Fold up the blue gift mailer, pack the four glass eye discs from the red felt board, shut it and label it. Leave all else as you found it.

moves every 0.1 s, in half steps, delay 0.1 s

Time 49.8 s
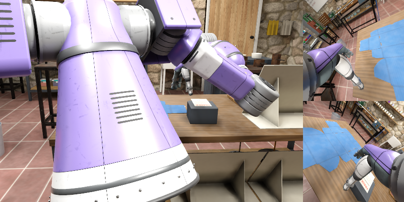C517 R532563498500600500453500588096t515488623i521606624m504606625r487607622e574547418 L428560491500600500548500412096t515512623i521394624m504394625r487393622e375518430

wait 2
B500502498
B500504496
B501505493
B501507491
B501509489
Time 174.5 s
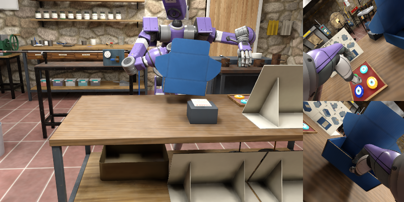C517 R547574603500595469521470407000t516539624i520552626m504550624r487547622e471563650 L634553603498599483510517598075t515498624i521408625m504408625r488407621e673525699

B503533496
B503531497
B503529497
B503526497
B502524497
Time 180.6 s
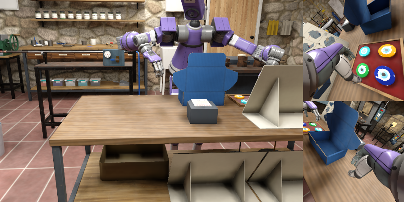C517 R511565594519598503551493414024t515527625i521566625m504566625r488567622e455528678 L656585583505600495572500569070t515496624i524411625m506411625r490460566e686544671

L500566500
R501502499 L499572501
L500550500
L500528500
hold
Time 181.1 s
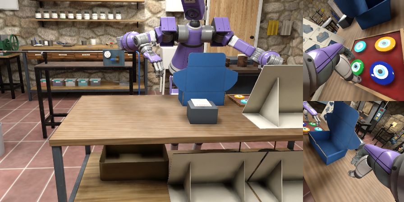C517 R511565594519598503551493414024t515527625i521566625m504566625r488567622e455528678 L656598583505600495572500569070t515496624i524411625m506411625r490460566e684549672

hold
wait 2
Lt500494500i500507500m500506500
L500502500t500489500i500511500m500511500
Lt500496500i500503500m500501500
Lt500491499i500506500m500503499r500500498
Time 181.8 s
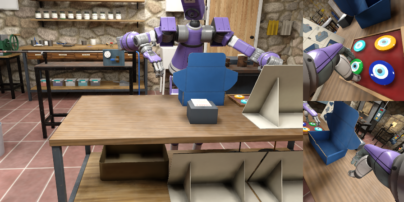C517 R511565594519598503551493414024t515527625i521566625m504566625r488567622e455528678 L656598582505600495572500569057t515489624i524418625m506417625r490460566e684549672

Lt500486499i500508500m500505499r500500497
Lm500508499r500500497
L501498501t501487498i499511499m500508499r500500497
L501488501t501487498r500500497
L499466501500502500500t501486498r500500497
L494436500500504500500r500500497
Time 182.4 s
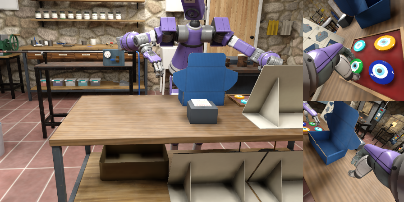C517 R511565594519598503551493414024t515527625i521566625m504566625r488567622e455528678 L656596583505600495573500569052t515486624i524419625m506420625r490460561e684548672

L476430504500506500500r500499497
L443444511500510500500
L416466518500512500500e496494487
L401478519500512500500t502485498r500499498
L397482521500512500500
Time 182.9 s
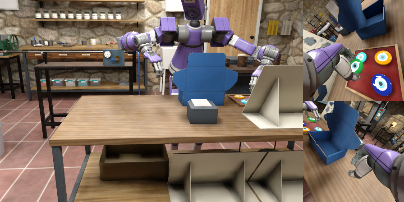C517 R511565594519598503551493414024t515527625i521566625m504566625r488567622e455528678 L643583585505600494578500563052t515486624i524420625m506420625r490459558e684545669

L398486522501510501500
L398482522501510501500
L397478523501512501500
L399476523500512500500
L398476522500514500500
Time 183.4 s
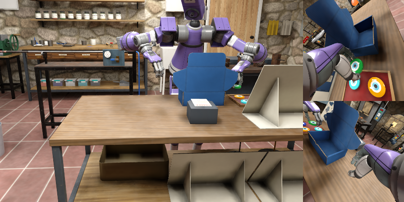C517 R511565594519598503551493414024t515527625i521566625m504566625r488567622e455528678 L615578591504600494584500555052t516486624i524419625m506420625r490458556e676548661

L398482514499512501500
L397494504501512501500
L394504495501512501500
L395512488500512500500
L408524490499510501500e437506467
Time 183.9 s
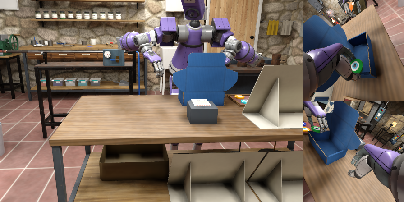C517 R511565594519598503551493414024t515527625i521566625m504566625r488567622e455528678 L587576593503600494589500545052t516486624i524419625m506420625r490458556e659551649

L432538497499508501500
L458560503499506501500
L480580506
L493582504
L499568501
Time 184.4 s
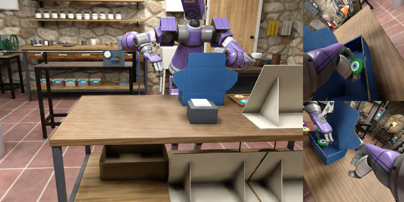C517 R511565594519598503551493414024t515527625i521566625m504566625r488567622e455528678 L574588592502600494592500540052t516486624i524419625m506420625r490458556e652555649

L500544500
L501522499
hold
hold
hold
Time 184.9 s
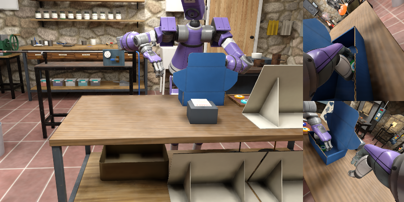C517 R511565594519598503551493414024t515527625i521566625m504566625r488567622e455528678 L574599592502600494592501540052t516486624i524419625m506420625r490458556e651560651

Lt500492500i500505500m500503500
L500498500t500499500i500501500m500501500
Lt500501500i500499500m500499500
Lt500501500i500498500m500498500
Lt500502500i500497500m500497500
Lt500502500i500497500m500497500
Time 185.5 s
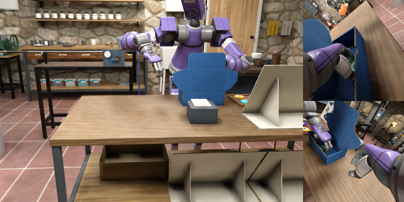C517 R511565594519598503551493414024t515527625i521566625m504566625r488567622e455528678 L574598592502600494592501540057t515489624i524417625m506418625r490458556e651559651

Lt500508500i500492500m500492500r500501504
Li500494500r500502506
Lr500502506
Lr500501506
hold
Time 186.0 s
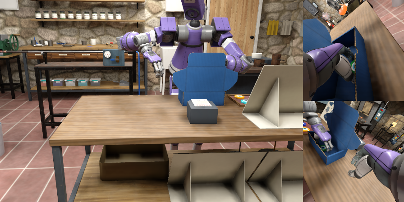C517 R511565594519598503551493414024t515527625i521566625m504566625r488567622e455528678 L574598592502600494592501540072t515496624i524410625m506410625r490460563e651559651

hold
L500476500r500500501
L500434500
L506406497
L516408496
